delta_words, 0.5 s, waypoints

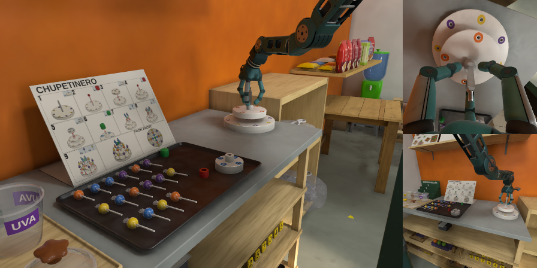R 203 307 1307, 0 100 0, 62 0 -79, 38, tips 0 -27 152, 24 14 152, -24 14 152. Base. Camera 1237, 0 33 94, 100 1 0

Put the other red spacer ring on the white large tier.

R left 42 up 22 near 173 ccw 21 tipright 1t500500500i500500500m500500500 B500500500
